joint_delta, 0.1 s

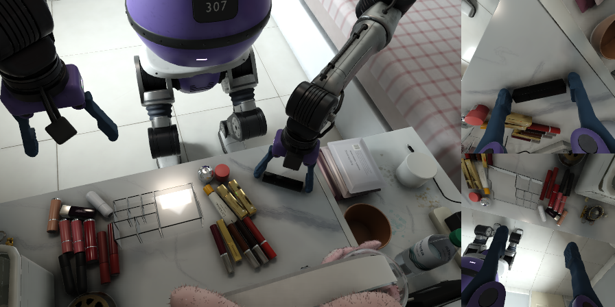R joints 103 50 -93 85 -82 98 -144, 540 -331 228, 0 0 -100, 0 -100 0, 100. L joints 76 12 -89 66 75 -75 23, 591 41 16, 12 -8 -99, 54 84 0, 100. Torso joints 164. Camera 881 -214 653, -50 21 -84, 29 95 7

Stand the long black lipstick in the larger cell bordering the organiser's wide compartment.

R500501500501500499500500 L510501489503511504503500
